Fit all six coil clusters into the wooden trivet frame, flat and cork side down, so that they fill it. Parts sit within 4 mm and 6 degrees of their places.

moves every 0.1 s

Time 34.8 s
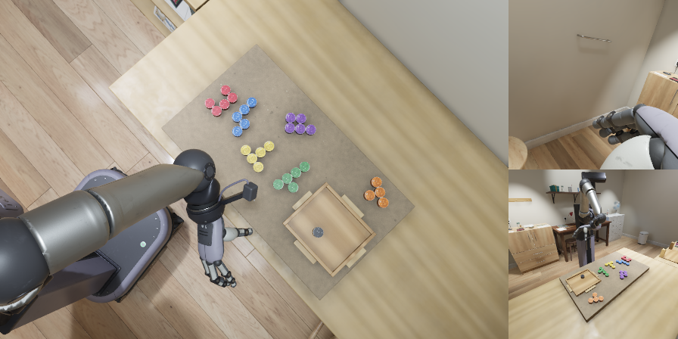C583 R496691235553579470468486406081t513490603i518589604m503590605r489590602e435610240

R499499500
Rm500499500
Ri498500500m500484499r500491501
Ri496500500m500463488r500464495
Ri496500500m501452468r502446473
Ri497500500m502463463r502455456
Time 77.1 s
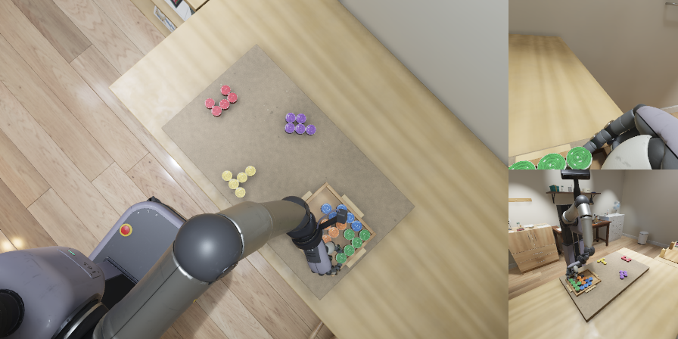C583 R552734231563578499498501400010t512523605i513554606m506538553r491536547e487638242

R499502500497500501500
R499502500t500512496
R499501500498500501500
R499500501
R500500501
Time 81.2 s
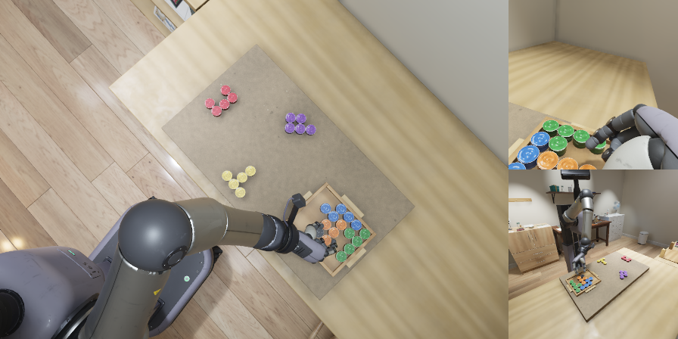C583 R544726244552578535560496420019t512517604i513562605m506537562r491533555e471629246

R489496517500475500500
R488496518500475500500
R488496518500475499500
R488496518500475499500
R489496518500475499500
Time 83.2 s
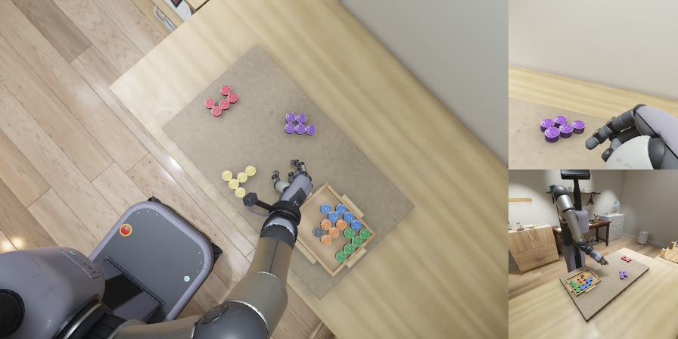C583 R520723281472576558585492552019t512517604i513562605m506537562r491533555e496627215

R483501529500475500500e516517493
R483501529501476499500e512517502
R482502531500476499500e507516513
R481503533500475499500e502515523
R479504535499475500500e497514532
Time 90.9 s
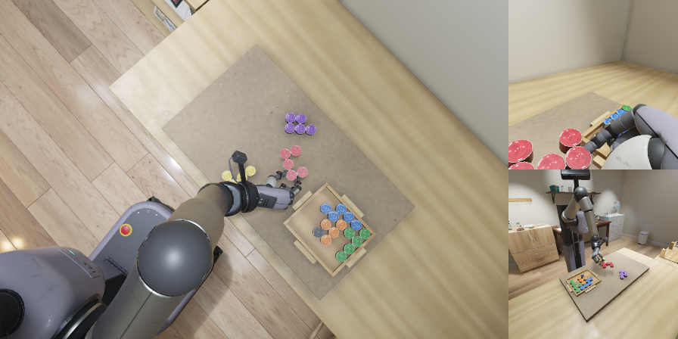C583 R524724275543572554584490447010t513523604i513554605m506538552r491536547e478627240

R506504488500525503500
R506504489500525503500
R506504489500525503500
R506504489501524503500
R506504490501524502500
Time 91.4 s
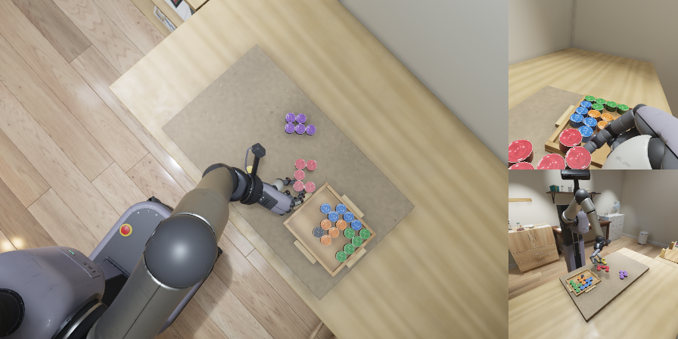C583 R527726269556575536560494420010t513523604i513554605m506538552r491536547e480630241

R506504490501524502500
R506504490501524502500
R506504490502524503500
R506504490502524502500
R506504491502524502500
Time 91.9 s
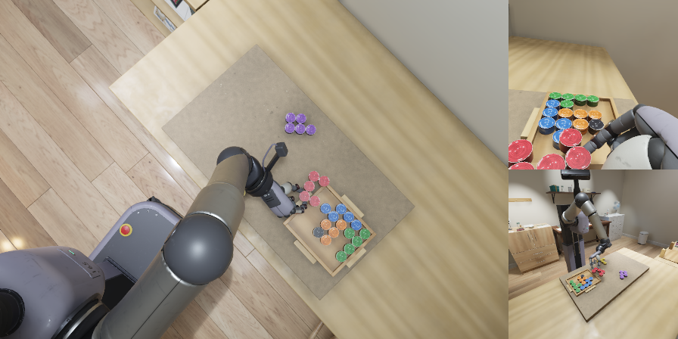C583 R530729264563576516528497404010t513523604i513554605m506538552r491536547e485636242

R506504491502523502500
R506503492502521502500
R504502494502516501500
R503501496501511501500
R500500497501506500500
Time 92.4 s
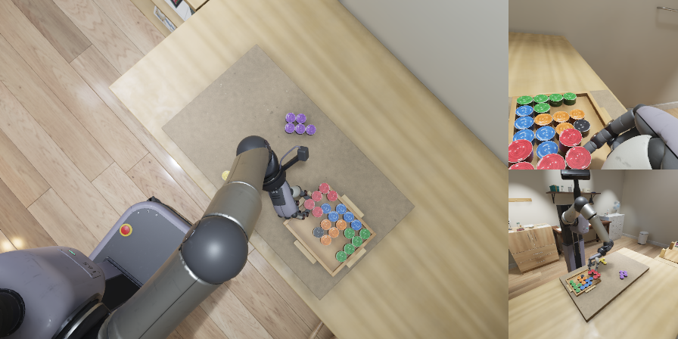C583 R533730261563578500500500400010t513523604i513554605m506538552r491536547e489641241

R500499499
hold
R499499500
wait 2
R498501500499501500500
R498503501499502499500
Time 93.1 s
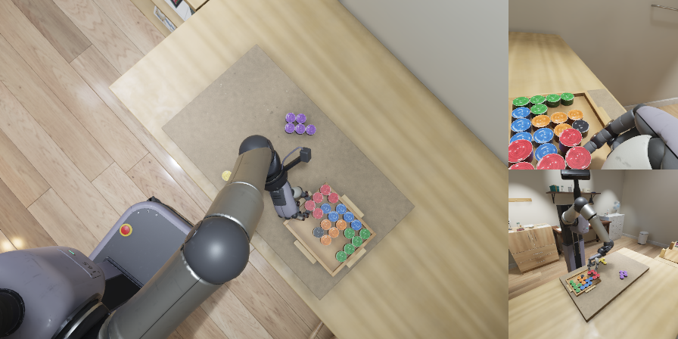C583 R533730261563578498497500400010t513523604i513554605m506538552r491536547e490641241

R498505501
R499505501
R499504500
R499504500
R499503500
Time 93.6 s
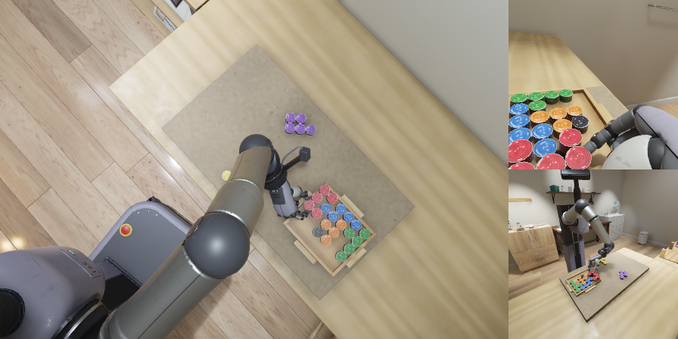C583 R533733261564577497496500400010t513523604i513554605m506538552r491536547e490643243

R499503500
R499502500
R499502499
R500501498
R501500497
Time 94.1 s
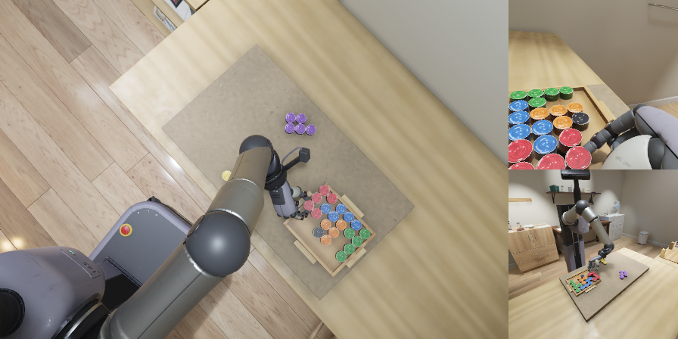C583 R533734261564577497496500400010t513523604i513554605m506538552r491536547e490644243

R501499496
R501498496
R502498496
R502499496
R501499496
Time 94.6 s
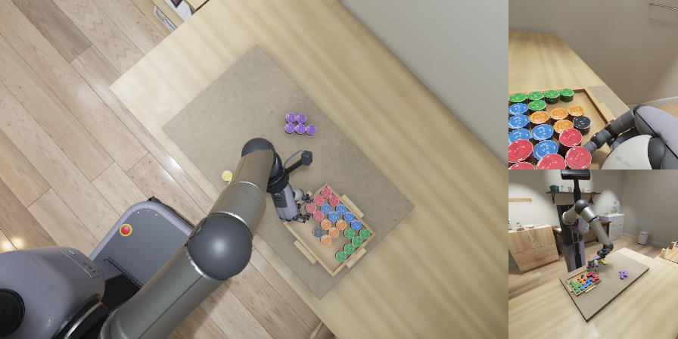C583 R534734259564577497496500400010t513523604i513554605m506538552r491536547e491644242

R500499497t502512497r500501500
R500500498500501501500
R500501499501501501500
R499502500501500502500
R499502500501500502500
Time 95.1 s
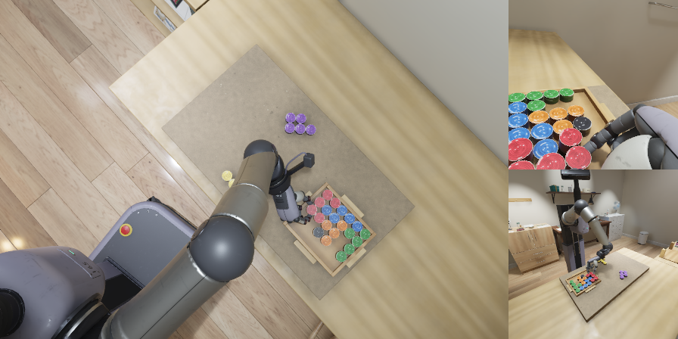C583 R535735258563578497495500400010t513523604i513554605m506538552r491537547e491644241

R499501500501500502500
hold
R499500501
hold
hold
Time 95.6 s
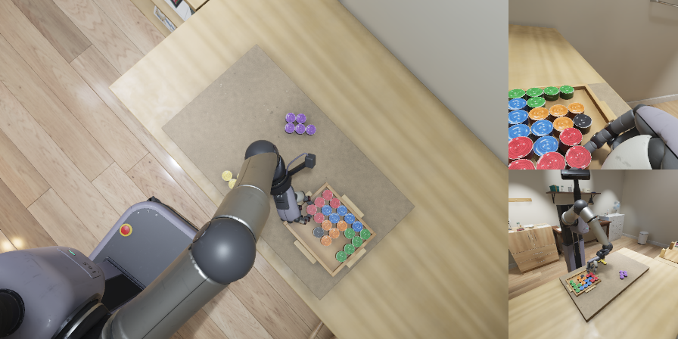C583 R535735258561579498495501400010t513523604i513554605m506538552r491537547e492644241

hold
R499499501500499501500
R499499502499499502500
R500499502499499503500
R500500501499499503500
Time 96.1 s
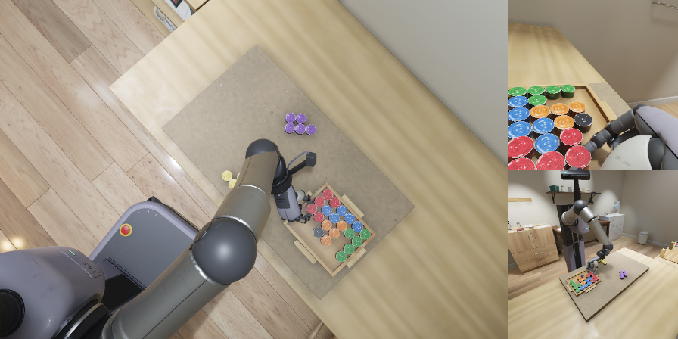C583 R535735259559581498496500400010t514524604i513554605m506538552r491537547e492644241

R500500501499499502500
R499500501499499502500t500510497
hold
hold
hold
Rt499508498i502491497
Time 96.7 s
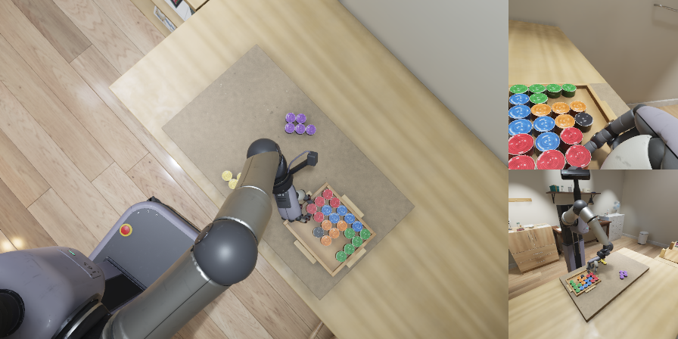C583 R535735259557582498497499400010t515524604i513555605m506538552r491537547e493644240

Rt500503499i501497499
Rt500499500i500501500
Rt500497500i500502500
Rt500496500i500503500
Ri500502500
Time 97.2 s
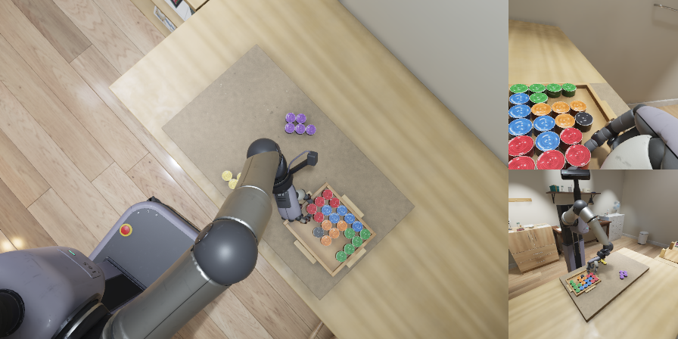C583 R535735259557582498497499400013t515522604i513558605m506538552r491537547e493644240

Rt499497500
Rt499497500
R499498500
R499496500
R499493500t499498501
R499491500t499500501m500499504r500498503
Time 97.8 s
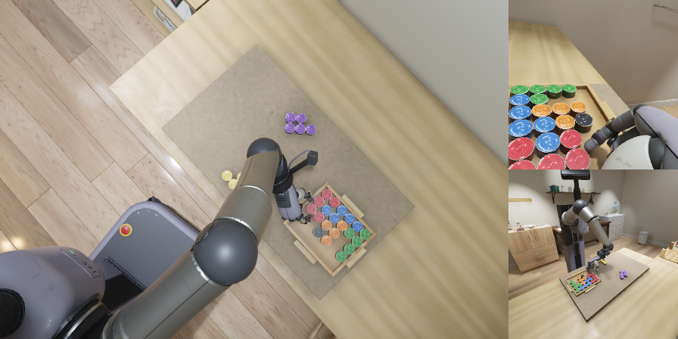C583 R535735259557582498497499400017t515519604i513559605m506538552r491537547e493644240

R499490501t499496501i500505500m500499505r500499504
R497488508500497499500t499488500i500514500r500499504
R495485517500492499500t499481500i500520500m499500505r500499505
R492484530500487499500m499500505r500499504
R489484539500483499500r500499504
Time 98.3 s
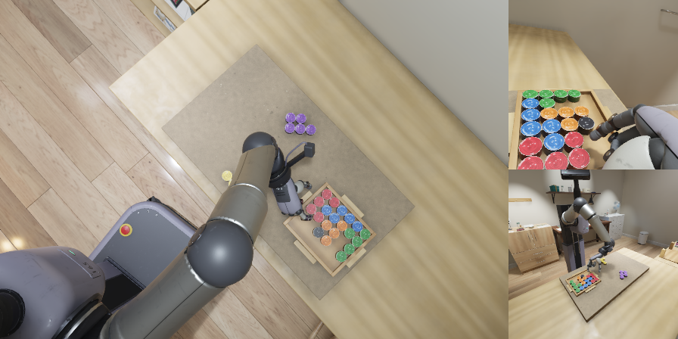C583 R534730264558582502505499400042t513503605i513577606m505537560r492534553e490641240

R488486547500480500500m500500503
R487489551501478499500i500501500
R487494553501477499500
R487499553501476499500
R487503553500476499500
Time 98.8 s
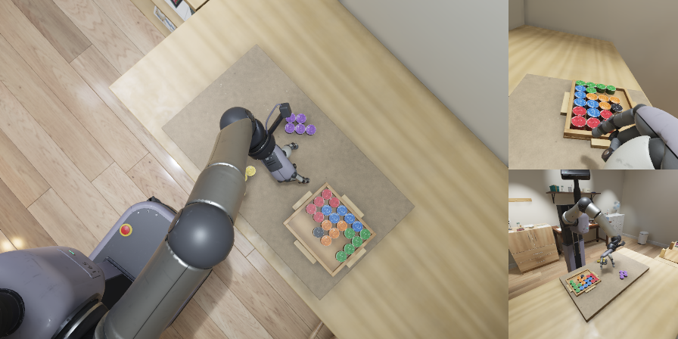C583 R529726286555581521536499407047t513499605i513580605m505537562r492534555e484641247

R487506552500477499500
R487508550501478499500
R489510545501481500500
R491508535501485500500
R494506524501489500500
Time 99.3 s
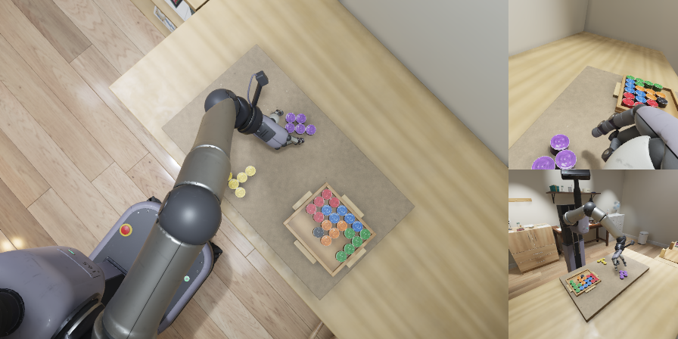C583 R523729307547581536562499422047t513499605i513580605m505537562r492534555e479648253

R496503513
hold
R498500501500499500500
R499499500
hold
hold
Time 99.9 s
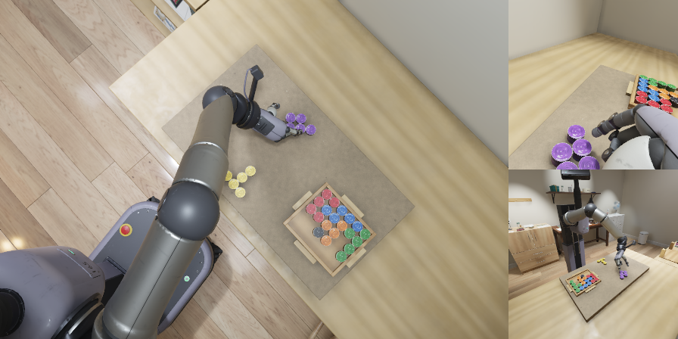C583 R522730311544581539567500425047t513499605i513580605m505537562r492534555e478649254

R505502498
R509505496
R511508495
R510510496
R506511497
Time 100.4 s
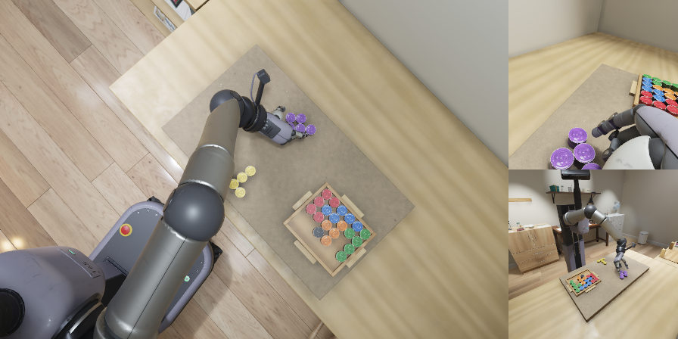C583 R526733310544581539567500425047t513499605i513580605m505537562r492534555e480651254

R503512498
R501511499
R500508500e497506504
R499505500
hold
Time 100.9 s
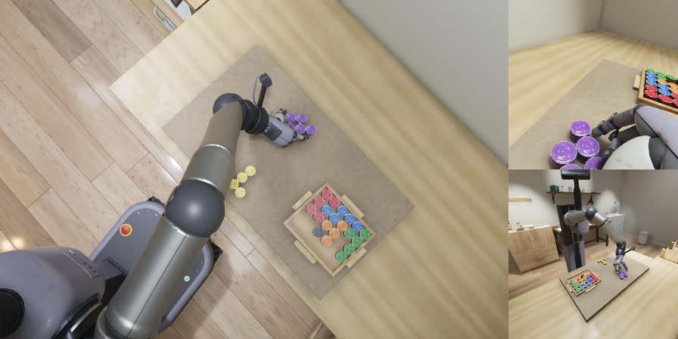C583 R527738310544581539566500425047t513499605i513580605m505537562r492534555e480654255

hold
Rt500503500i500496500
Rt500504500
Ri500496500
Rt500504500i500496500
Rt500504500i500496500
Ri500496500
Rt500501500i500498500
Rt500505500i500494500m500500499r500500499
Rt500510500i501490500m500500497r500500497
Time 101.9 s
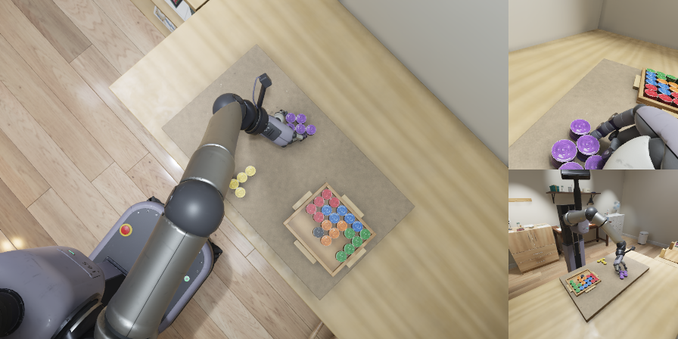C583 R527738310544581539567500425039t513504605i513573605m505537562r492534555e480655255

Rt500511500i501489500
R499498499t500512500i501488500m500500497
R499496499m500500497r500500498
R499493499t501512500r500500498
R499489500m500500497r500500498
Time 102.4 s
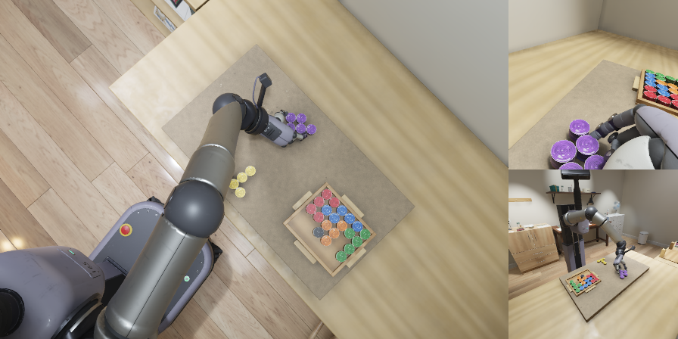C583 R527737309544581539567500425038t513505605i513572606m505537557r492534551e480654255

R499484498
R499481491500503500500m500500498r500500498
R499479480500507500500m500500498
R500480465500512500500
R500481454500517500500m500500498r500501498
